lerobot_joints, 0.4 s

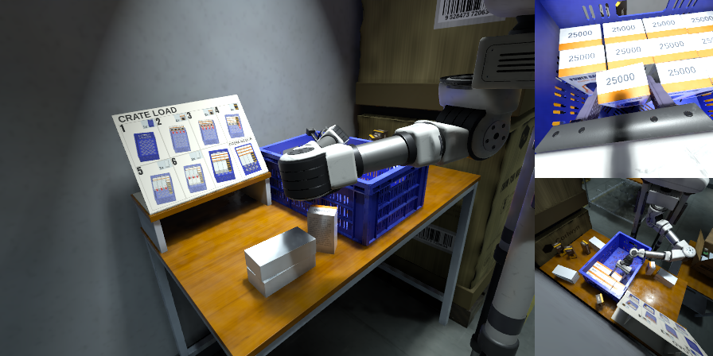R joints -58 85 100 134 145 63 -82, 730 -113 936, 70 -26 -67, -21 -97 16, 71. Torso joints 673. Base. Camera 173 710 1327, 62 -68 -39, -76 -64 -9
{"j1.pos": -58.1, "j2.pos": 85.4, "j3.pos": 100.4, "j4.pos": 134.1, "j5.pos": 144.7, "j6.pos": 62.5, "j7.pos": -81.7, "grip.pos": 65, "t1.pos": 673.1, "forward.pos": 0.0, "left.pos": 0.0, "turn_left.pos": 0.0}

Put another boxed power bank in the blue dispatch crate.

{"j1.pos": -58.2, "j2.pos": 85.2, "j3.pos": 100.5, "j4.pos": 134.1, "j5.pos": 145.3, "j6.pos": 62.4, "j7.pos": -81.8, "grip.pos": 78, "t1.pos": 673.0, "forward.pos": 0.0, "left.pos": -0.2, "turn_left.pos": 0.0}
